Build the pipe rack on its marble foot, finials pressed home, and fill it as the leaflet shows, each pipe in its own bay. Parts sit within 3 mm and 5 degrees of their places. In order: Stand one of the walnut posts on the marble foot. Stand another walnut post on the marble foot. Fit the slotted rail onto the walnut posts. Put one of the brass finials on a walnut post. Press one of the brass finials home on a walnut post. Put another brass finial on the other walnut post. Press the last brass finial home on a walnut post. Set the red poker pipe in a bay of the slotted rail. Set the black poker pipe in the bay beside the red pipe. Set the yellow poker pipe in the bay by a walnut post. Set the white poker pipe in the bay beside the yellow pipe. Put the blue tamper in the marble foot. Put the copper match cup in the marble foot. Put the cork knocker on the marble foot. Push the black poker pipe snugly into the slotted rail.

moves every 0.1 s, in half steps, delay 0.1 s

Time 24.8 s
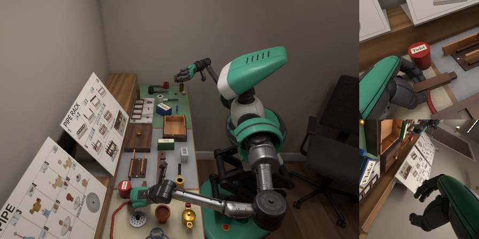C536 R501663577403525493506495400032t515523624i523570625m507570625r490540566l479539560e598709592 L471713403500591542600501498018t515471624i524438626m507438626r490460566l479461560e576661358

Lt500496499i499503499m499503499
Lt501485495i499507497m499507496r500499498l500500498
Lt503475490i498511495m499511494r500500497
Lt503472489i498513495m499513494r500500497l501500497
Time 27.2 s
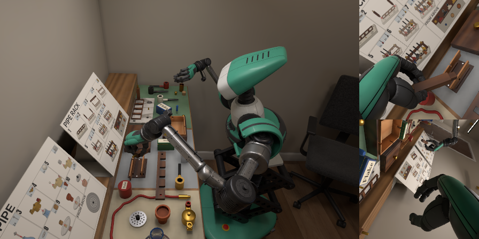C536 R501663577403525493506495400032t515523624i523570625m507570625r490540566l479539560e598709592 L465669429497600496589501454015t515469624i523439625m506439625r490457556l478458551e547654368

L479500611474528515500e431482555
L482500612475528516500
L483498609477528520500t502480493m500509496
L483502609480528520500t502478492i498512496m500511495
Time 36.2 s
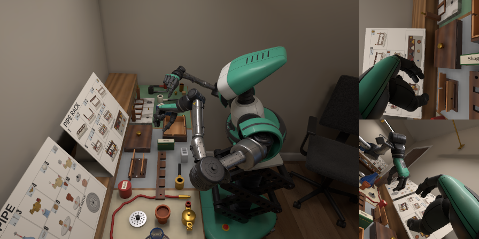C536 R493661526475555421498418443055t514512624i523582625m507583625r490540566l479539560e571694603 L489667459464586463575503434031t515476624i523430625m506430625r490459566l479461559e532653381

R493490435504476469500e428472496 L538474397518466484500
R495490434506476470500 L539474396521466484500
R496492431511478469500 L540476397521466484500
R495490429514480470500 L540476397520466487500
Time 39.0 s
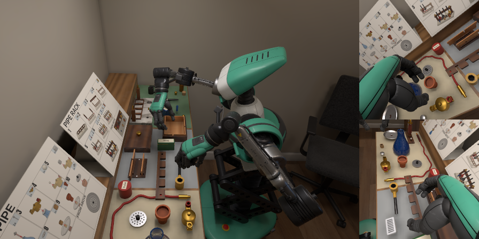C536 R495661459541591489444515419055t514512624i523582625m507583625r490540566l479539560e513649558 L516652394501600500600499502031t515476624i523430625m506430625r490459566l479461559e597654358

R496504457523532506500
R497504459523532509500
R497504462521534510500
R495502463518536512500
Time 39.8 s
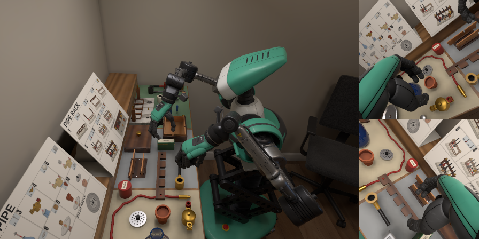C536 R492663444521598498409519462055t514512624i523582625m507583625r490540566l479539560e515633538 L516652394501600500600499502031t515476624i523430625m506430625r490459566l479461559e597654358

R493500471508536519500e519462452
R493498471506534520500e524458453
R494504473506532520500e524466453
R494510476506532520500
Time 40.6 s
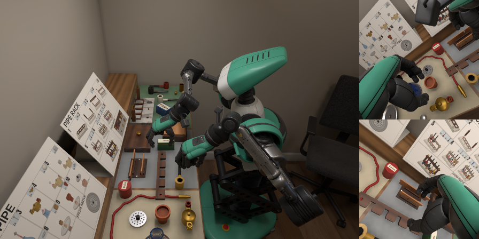C536 R489675436501600500400501495055t514512624i523582625m507583625r490540566l479539560e519627523 L516652394501600500600499502031t515476624i523430625m506430625r490459566l479461559e598654358

R498616501e471572500 Le500500500
R498614501e468590499
R498594501500502500500e474592500
R499568503e484572501
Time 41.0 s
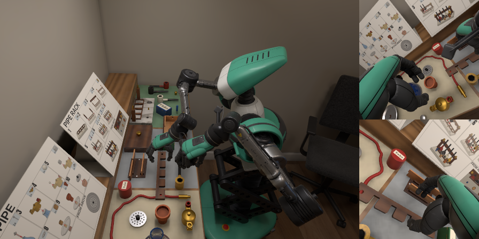C536 R488697436501600500400501495055t514512624i523582625m507583625r490540566l479539560e514643523 L516652394501600500600499502031t515476624i523430625m506430625r490459566l479461559e598654358

R501536502500500500500e492544498
Re497520502
hold
R500498500
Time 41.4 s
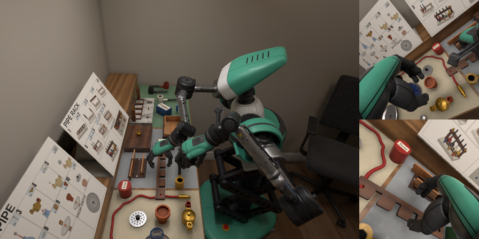C536 R489701436500600500400500495055t514512624i523582625m507583625r490540566l479539560e513649524 L516652394501600500600499502031t515476624i523430625m506430625r490459566l479461559e598654358

hold
R500502500
R503508501
R504518502
R504532502e497528502
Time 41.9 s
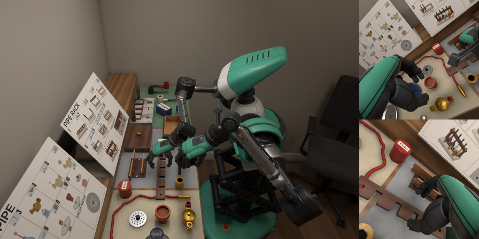C536 R489703436501600500400501495055t514512624i523582625m507583625r490540566l479539560e513650524 L516652394501600500600499502031t515476624i523430625m506430625r490459566l479461559e598654358

R502544503500502500500e496544501
R501546502e497544499
R501542502e498540501
R500530500e500534500
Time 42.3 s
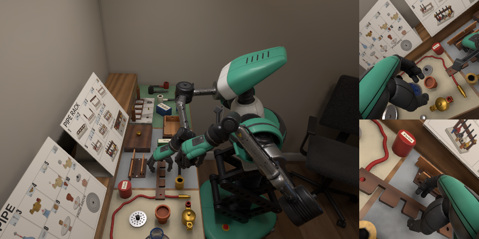C536 R489711436501600500400501496055t514512624i523582625m507583625r490540566l479539560e512658524 L516652394501600500600499502031t515476624i523430625m506430625r490459566l479461559e598654358

R501524502e500530500
R500514500e500518500
R500508500
R500502500
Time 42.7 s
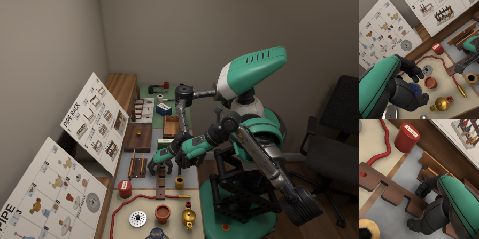C536 R489714436500600500400500496055t514512624i523582625m506582625r490540566l479539560e512662524 L516652394501600500600499502031t515476624i523430625m506430625r490459566l479461559e597654358

Rt501502500i500500501m500500501
Rt501507500i500494500m500494500
Rt500513500i500488500m500489500
Rt500512500i500488500m500488500
Rt500511500i500488500m500489500
Rt500504499i500499500m500499500
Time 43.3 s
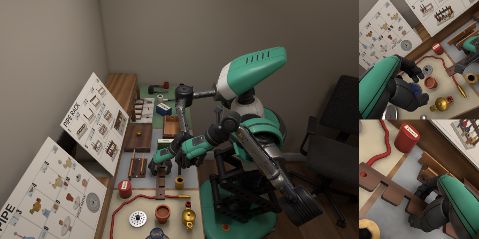C536 R489714436500600500400500496037t515520625i524572626m507573625r490540566l479539560e512662524 L516652394501600500600499502031t515476624i523430625m506430625r490459566l479461559e597654358

Rt501515496i499494498m499495498r500500498l501501498
Rt502526492i499490497m499491496r500500497
Rt503527492i499488497m499489496l501500497
Rt503528492i499485497m500486496r500500497l501500497
Rr500500497
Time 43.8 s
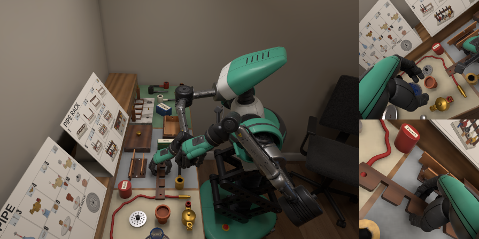C536 R489714436500600500400500496035t515523624i524572625m506572625r490540563l479539557e512662524 L516652394501600500600499502031t515476624i523430625m506430625r490459566l479461559e597654358

Rl500500498
Ri498485496m499486495r500500497l500500498
hold
Rr500501497l500501498
R501494502
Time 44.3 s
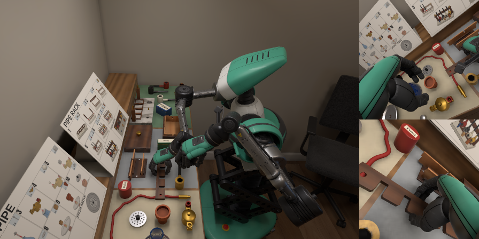C536 R489714436500600500400500496034t515522624i524571625m506572625r490540559l479539554e512662524 L516652394501600500600499502031t515476624i523430625m506430625r490459566l479461559e597654358

R501480502
R500452500r499501499l500501498
R502428499
R502404499e503438498
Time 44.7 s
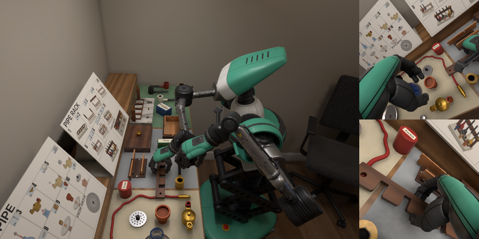C536 R489709436500600500400500496034t515522624i524571625m506572625r490541557l478541552e512659524 L516652394501600500600499502031t515476624i523430625m506430625r490459566l479461559e597654358

R502392499r500501499l500501499e509406499
R502382499e514396500
R503386501e520404501
R498394511e521414510
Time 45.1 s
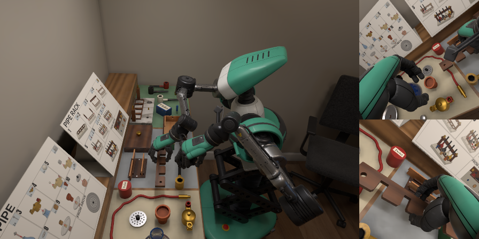C536 R489688436500600500400500496034t515522624i524571625m506572625r490542556l478542551e514641524 L516652394501600500600499502031t515476624i523430625m506430625r490459566l479461559e598654358

R491410527e519428526
R481442555e506458553
R471470581e496482579
R462490599e492500598
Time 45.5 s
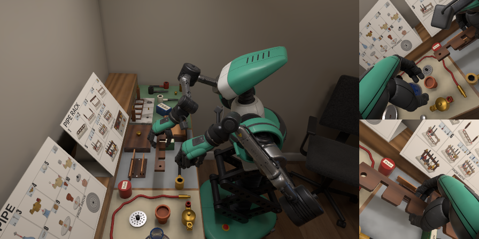C536 R486672446500600500400500496034t515522624i524571625m506572625r490542556l478542550e516630533 L516652394501600500600499502031t515476624i523430625m506430625r490459566l479461559e598654358

R459496606e496508603
R460498607e502510602
R461500609500500500500e504520598
R461500609e510526596
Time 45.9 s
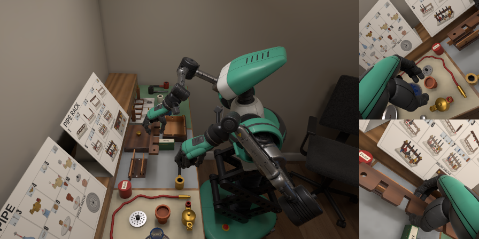C536 R479672464500600500400500496034t515522624i524571625m506572625r490542556l478542550e516633553 L516652394501600500600499502031t515476624i523430625m506430625r490459566l479461559e598654358

R458500608e516526590
R460500607e522522586
R460496607e529516581
R463500608e533516576
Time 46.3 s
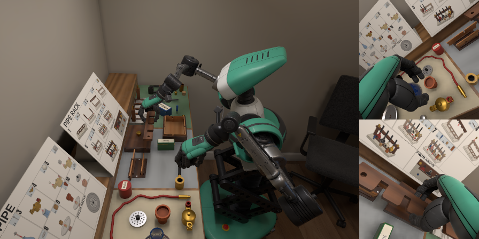C536 R470672486500600500400500496034t515522624i524571625m506572625r490542556l478542550e520637571 L516652394501600500600499502031t515476624i523430625m506430625r490459566l479461559e598654358

R461498609
R461500609
R461500609
R460500607
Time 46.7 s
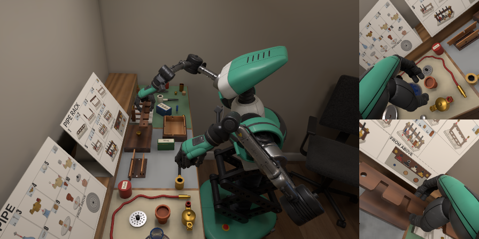C536 R462672507501600500400501496034t515522624i524571625m506572625r490542556l478542550e527642585 L516652394501600500600499502031t515476624i523430625m506430625r490459566l479461559e598653358

R460498607
R461498609e538512544
R461498609t502528491r500501500e537506538
R461498609
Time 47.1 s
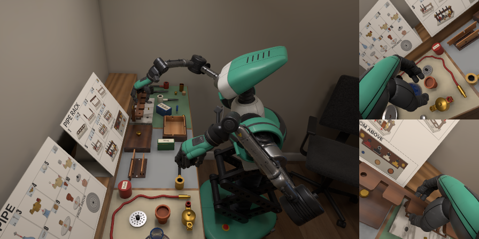C536 R453672531501600500400501496034t515522624i524571625m506572625r490543556l478542550e534644593 L516652394501600500600499502031t515476624i523430625m506430625r490459566l479461559e598654358

R462498606
R462500606501502502500
R464502602
R469516587
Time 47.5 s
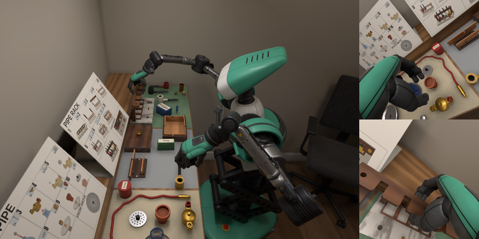C536 R446672550501600500400501496034t515522624i524571625m506572625r490543556l478542550e539647598 L516652394501600500600499502031t515476624i523430625m506430625r490459566l479461559e598654358

R476530566
R486536538
R495532515
R501518502
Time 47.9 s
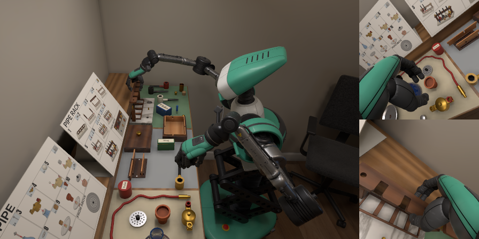C536 R441678561501600500400501497034t515522624i524571625m506572625r490543556l478542550e540650599 L516652394501600500600499502031t515476624i523430625m506430625r490459566l479461559e598654358

hold
R500498500
hold
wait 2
R499500498
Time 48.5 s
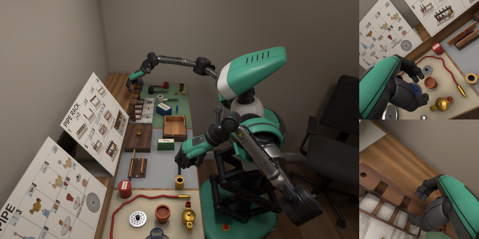C536 R441680561500600500400500497034t515522624i524571625m506572625r490543556l478542550e540651599 L516652394501600500600499502031t515476624i523430625m506430625r490459566l479461559e597654358

R498502497
R495504496
R495506496
R496508498
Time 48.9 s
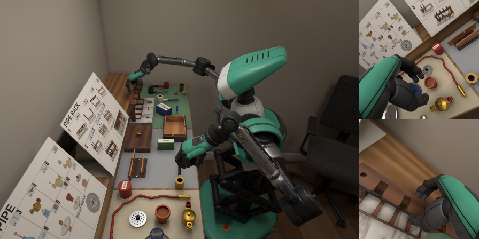C536 R441680561500600500400500497034t515522624i524571625m506572625r490543556l478542550e539651599 L516652394501600500600499502031t515476624i523430625m506430625r490459566l479461559e598654358

R499510498
R499510498e500496500
R500510500
R500510500
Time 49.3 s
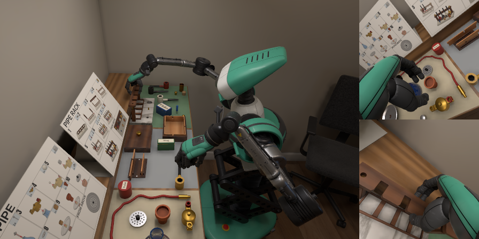C536 R440683560500600500400500497034t515522624i524571625m506572625r490543556l478542550e540651599 L516652394501600500600499502031t515476624i523430625m506430625r490459566l479461559e597654358

R500510500
R500512500
R500510500
R500512500
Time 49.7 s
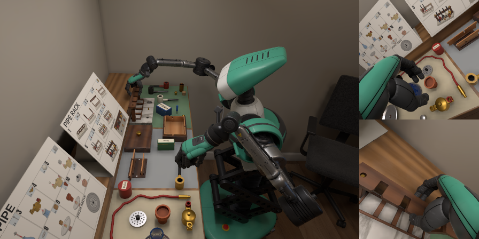C536 R440685560500600500400500497034t515522624i524571625m506572625r490543556l478542550e540651599 L516652394501600500600499502031t515476624i523430625m506430625r490459566l479461559e597654358

R501510502
R501512502
R500510500
R502510499
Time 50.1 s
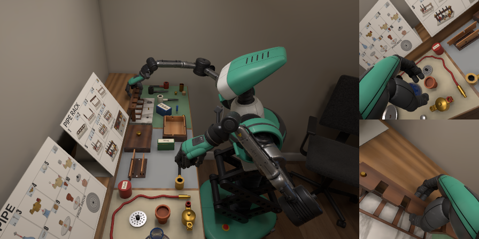C536 R440688561500600500400500497034t515522624i524571625m506572625r490543556l478542550e540652600 L516652394501600500600499502031t515476624i523430625m506430625r490459566l479461559e597654358

R502506499
R500504500
R500502500
hold
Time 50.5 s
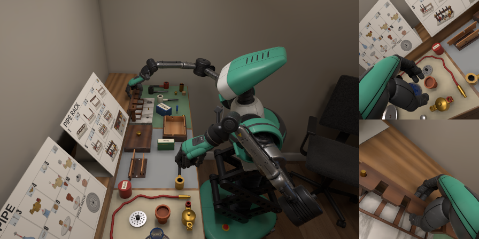C536 R440689560500600500400500497034t515522624i524571625m506572625r490543556l478542550e540653600 L516652394501600500600499502031t515476624i523430625m506430625r490459566l479461559e597654358

hold
Rt501526492m500487495
R500502500t500513497i499493498m500494498
Rt501500500i500501500m500500501
Rt500499500m500501500
Rt500499500i500502500m500502500
Rt500499500i500502500m500502500
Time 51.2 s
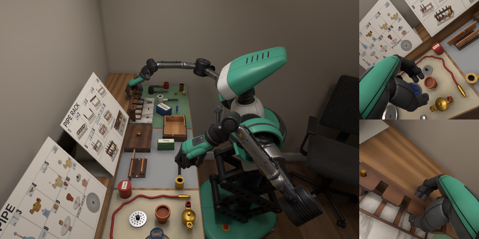C536 R440689560500600500400500497039t515520624i524573625m506573625r490543556l478542550e540653600 L516652394501600500600499502031t515476624i523430625m506430625r490459566l479461559e597654358

Rt500497500i500503500m500503500
Rt500492500i500507500m500507500r500500503l500499501
Rt500494500i500505500m500505500r500498506l501498505
Rr500499504l500498504
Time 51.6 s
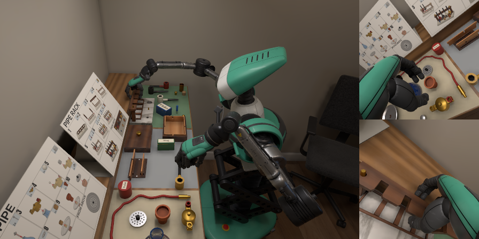C536 R440689560500600500400500497051t515514624i524579625m506580625r490542560l478540553e540653600 L516652394501600500600499502031t515476624i523430625m506430625r490459566l479461559e597654358

Rr500498505l501498506
R500494500r500498503
R500484500r500498503l501500504
R503468501r500500502l500500502
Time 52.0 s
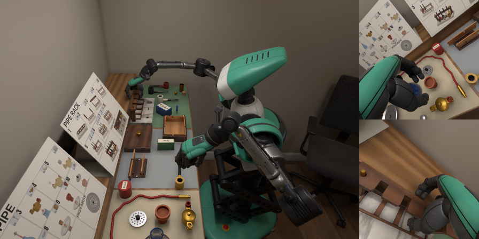C536 R440688560500600500400500497052t515513624i524579625m506580625r490540564l479539558e540653600 L516652394501600500600499502031t515476624i523430625m506430625r490459566l479461559e597654358

R508454505500502500500t500501500m500499500r500500502
R522454519500506500500t500505500i500495500m500495500l500500501
R541466540500512500500
R561480561500518500500t500505500i500495500m500495500
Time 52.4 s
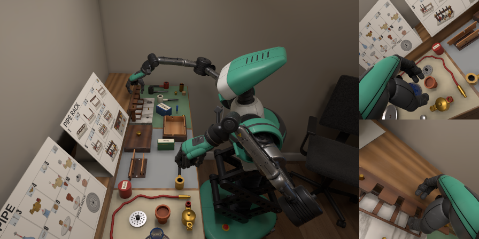C536 R444680564500600500400500501045t515516624i524576625m506576625r490540566l478539560e543651602 L516652394501600500600499502031t515476624i523430625m506430625r490459566l479461559e597654358

R577492574500522500500t500504500i500496500m500496500
R586500580499524498500t500501500i500501500m500499500
R588502584499524498500t501507499i500497500m500496499r500500499l500500499
R588500584499524498500t500502500i500499500m500499500r500500501l501500500
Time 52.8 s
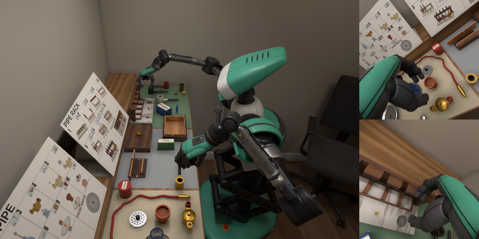C536 R460679580500600500401500516038t515520624i524574625m506573625r490540566l478539560e560654610 L516652394501600500600499502031t515476624i523430625m506430625r490459566l479461559e597654358

R587500582499524498500t500506499i500496499m500496499r500501500l500500499
R586504580501526497500t501514497i499492498m500493498r500501498l500500498
R583512580501526497500t500499500i500500501m500501500r499500500l500500501
R581530576501524497500i500503501r500500501l500500501
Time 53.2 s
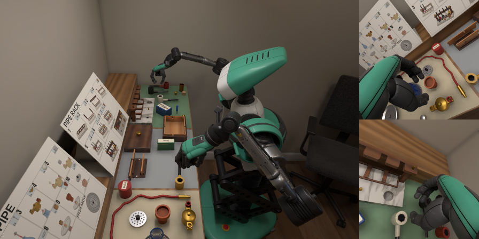C536 R477680596500600500406500533022t516530622i523567624m506567624r490541565l478539558e578657614 L516652394501600500600499502031t515476624i523430625m506430625r490459566l479461559e597654358

R573548572499524498500t499491502e586524504
R570564567500524500500m500502501
R566572564500526500500
R565576563501524497500
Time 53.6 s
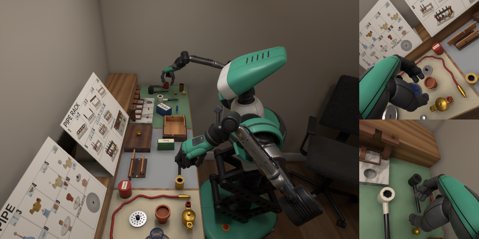C536 R491691610500600499413500549036t515521624i523572625m506572625r490541566l478539560e595661613 L516652394501600500600499502031t515476624i523430625m506430625r490459566l479461559e597654358

R563570559501524497500
R553558549502520499500
R537542535500514500500
R520524520500508500500e517508494
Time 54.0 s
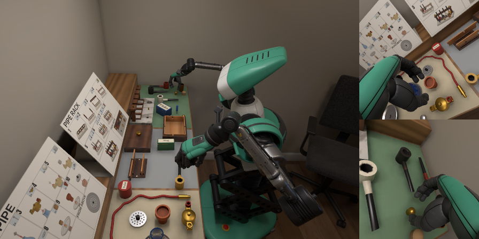C536 R501703619500600500420500560036t515521624i523572625m506572625r490541566l478539560e606662610 L516652394501600500600499502031t515476624i523430625m506430625r490459566l479461559e597654358

hold
hold
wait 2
R500500500
R500504500
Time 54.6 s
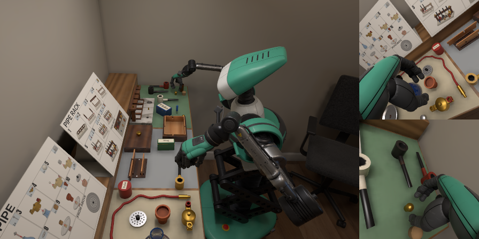C536 R502704621500600500421501562036t515521624i523572625m506572625r490541566l478539560e607663610 L516652394501600500600499502031t515476624i523430625m506430625r490459566l479461559e598654358

R500508500
R499510498
R497510499
R497510499
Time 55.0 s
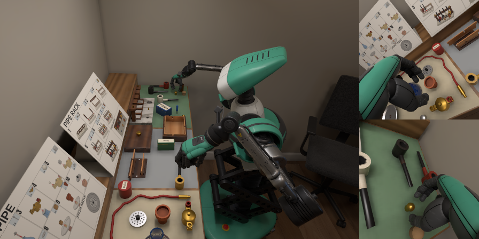C536 R502706620500600500421501562036t515521624i523572625m506572625r490541566l478539560e607663610 L516652394501600500600499502031t515476624i523430625m506430625r490459566l479461559e598654358

R498510501
R500510500
R500512500
R500512500
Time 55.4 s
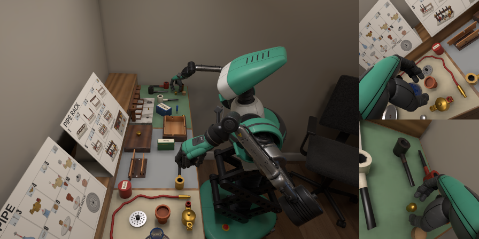C536 R502708620500600500421501561036t515521624i523572625m506572625r490541566l478539560e607663610 L516652394501600500600499502031t515476624i523430625m506430625r490459566l479461559e598654358

R500512500
R500510500
R500512500
R500512500
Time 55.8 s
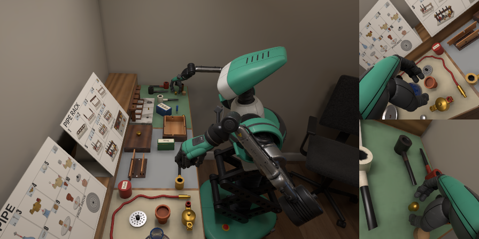C536 R501711620500600499421501562036t515521624i523572625m506572625r490541566l478539560e607663610 L516652394501600500600499502031t515476624i523430625m506430625r490459566l479461559e598654358

R500512500
R500510500
R500510500
R501512502
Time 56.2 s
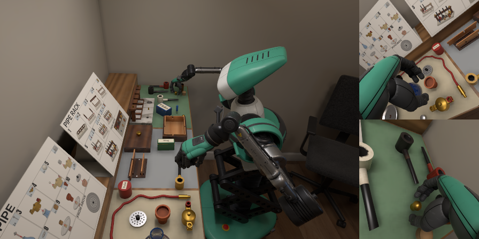C536 R501713620500600499421501561036t515521624i523572625m506572625r490541566l478539560e607663610 L516652394501600500600499502031t515476624i523430625m506430625r490459566l479461559e598654358

R501512502
R500512500
R500500500
hold
